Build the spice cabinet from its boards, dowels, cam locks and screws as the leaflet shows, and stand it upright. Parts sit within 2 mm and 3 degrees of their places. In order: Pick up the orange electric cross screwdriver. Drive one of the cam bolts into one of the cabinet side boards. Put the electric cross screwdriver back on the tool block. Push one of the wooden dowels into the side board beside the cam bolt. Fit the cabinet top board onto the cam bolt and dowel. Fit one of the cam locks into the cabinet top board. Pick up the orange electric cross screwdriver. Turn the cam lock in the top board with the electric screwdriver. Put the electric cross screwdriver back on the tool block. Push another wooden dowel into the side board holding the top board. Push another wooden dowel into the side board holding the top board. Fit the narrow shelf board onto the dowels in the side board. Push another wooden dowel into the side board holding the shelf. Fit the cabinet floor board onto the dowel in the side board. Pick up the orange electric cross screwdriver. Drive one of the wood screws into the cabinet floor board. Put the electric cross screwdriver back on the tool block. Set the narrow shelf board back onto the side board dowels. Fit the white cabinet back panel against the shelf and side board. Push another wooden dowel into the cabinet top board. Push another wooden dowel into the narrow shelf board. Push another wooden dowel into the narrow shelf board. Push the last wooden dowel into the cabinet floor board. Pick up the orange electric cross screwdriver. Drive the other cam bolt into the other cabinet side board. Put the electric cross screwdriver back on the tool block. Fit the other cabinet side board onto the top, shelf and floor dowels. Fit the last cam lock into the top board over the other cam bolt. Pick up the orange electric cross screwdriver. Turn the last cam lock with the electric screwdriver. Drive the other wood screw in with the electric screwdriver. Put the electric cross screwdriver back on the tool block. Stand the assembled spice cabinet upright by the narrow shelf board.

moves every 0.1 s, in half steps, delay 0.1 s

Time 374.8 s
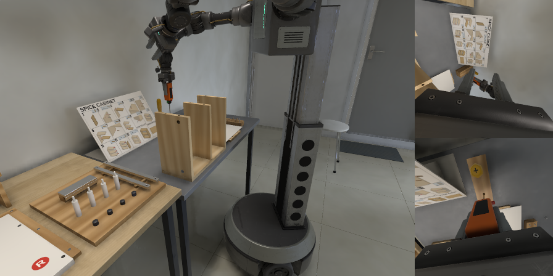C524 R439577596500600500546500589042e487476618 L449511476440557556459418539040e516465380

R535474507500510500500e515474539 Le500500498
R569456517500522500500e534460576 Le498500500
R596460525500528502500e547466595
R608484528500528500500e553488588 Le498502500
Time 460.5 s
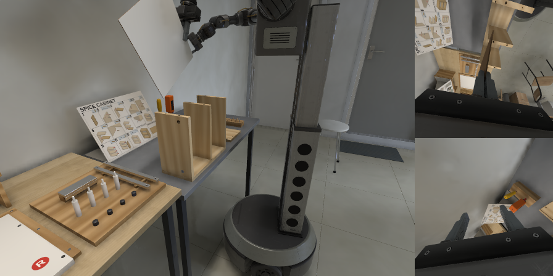C524 R460517636419557485556582510070e572467674 L478500505483594470588500452003e495403472

L517492509535502487500
L517492511533502487500e483514409
L519492513531500488500e485518415
L519490517531500488500e486522417
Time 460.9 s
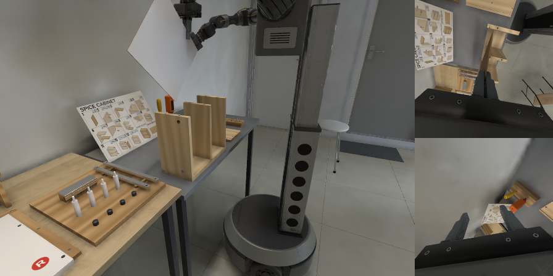C524 R460517636419557485556582511070e572467674 L482499507493600495587504452003e491405453

L519490517533502487500e487528415
L519490513533502487500e488534419
L517488509531500488500e492534426
L510490505519500492500e496522452
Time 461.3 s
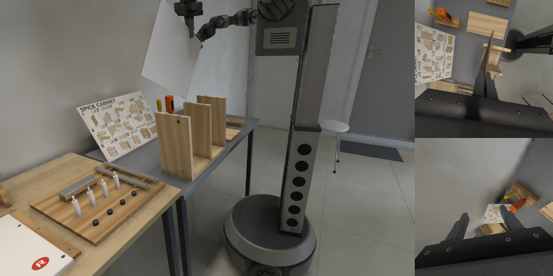C524 R461517636419557485556582510070e572467674 L486497511503598520588507452003e488412435

Le499508484
hold
hold
hold
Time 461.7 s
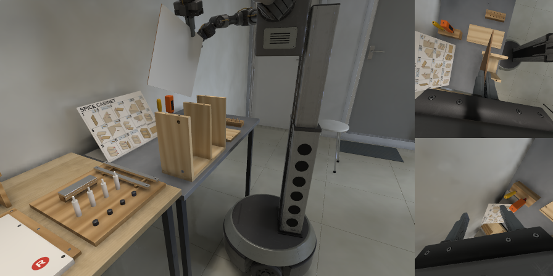C524 R460517636419557485556582511070e572467674 L487496511506595529588509453003e487415429

hold
L500500494
L500502494
hold
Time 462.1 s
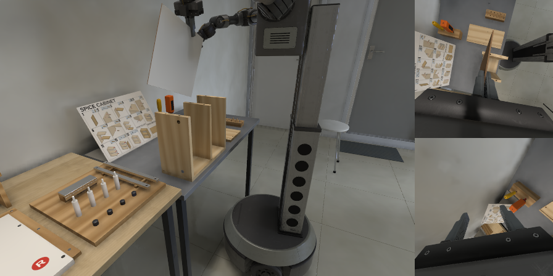C524 R460517636419557485556582510070e572467674 L487496512506596529588509453003e487415429

hold
L500498502
hold
L500498500500500500500
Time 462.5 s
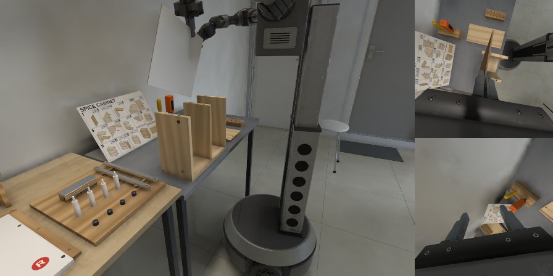C524 R460517636419557485556582510070e572467674 L487497512506596529588509453003e487415429

L502496500500502500500
L502496502500502500500
hold
hold
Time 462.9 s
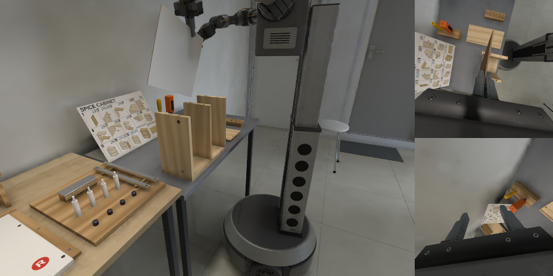C524 R460517636419557485556582511070e572467674 L487496512507595529588508452003e487415429

hold
hold
hold
L500500496
hold
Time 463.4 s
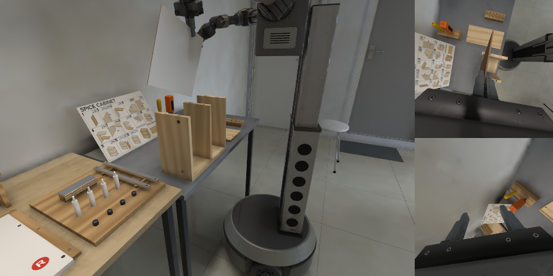C524 R460517636419557485556582510070e572467674 L487496512507595529588508452003e487416429

hold
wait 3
L502496500
hold
hold
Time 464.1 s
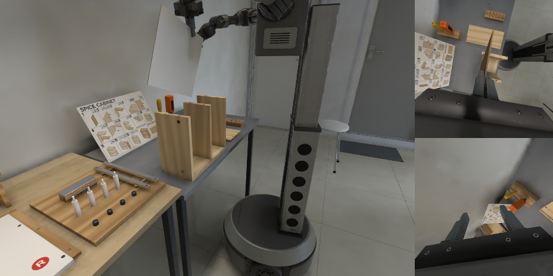C524 R460517636419557485556582510070e572467674 L487496512507595529588508452003e487416429

hold
L500504500
L500508498
L502506498500498500500
L504502498500496500500
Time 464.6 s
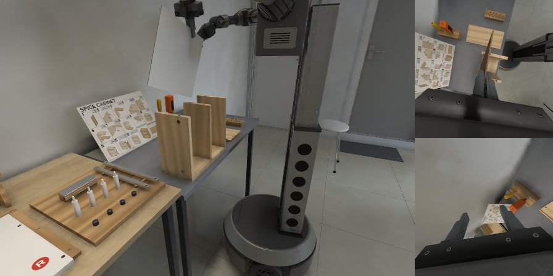C524 R460517636419557485556582510070e572467674 L487498512507595530588508452003e487416429

L506500498
L506500496498498502500
L502500498498498500500
L496500498
